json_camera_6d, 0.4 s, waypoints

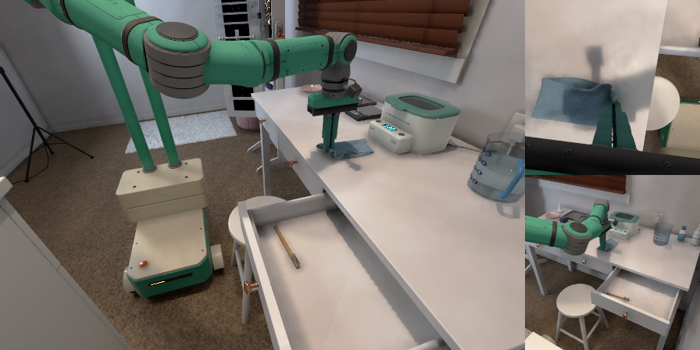R 203 -85 761, 7 82 57, -98 17 -13, 3. Camera 505, -5 -82 -57
{"arm": {"position": [0.203, -0.085, 0.761], "rotation": [0.204, 0.549, -0.811, -0.977, 0.172, -0.130], "gripper": 0.003}}

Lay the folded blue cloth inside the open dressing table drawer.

{"arm": {"position": [0.209, -0.187, 0.679], "rotation": [0.340, 0.524, -0.781, -0.939, 0.232, -0.253], "gripper": 0.005}}
